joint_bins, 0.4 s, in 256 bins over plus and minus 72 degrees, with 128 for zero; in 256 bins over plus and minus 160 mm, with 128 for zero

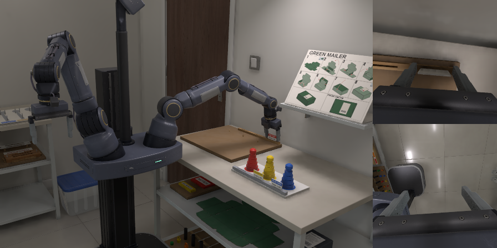R joints 33 -10 3 102 -17 78 -28, 281 -428 327, 0 0 -100, 0 -100 0, 110. L joints 71 50 -17 48 7 48 10, 176 841 49, -1 25 -97, 100 2 0, 74. Torso joints 539. Base. Camera 1526 -768 754, -77 56 -30, 59 81 1

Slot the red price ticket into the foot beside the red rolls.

128 128 128 128 128 128 128 255 128 128 128 128 128 128 128 118 128 128 128 128
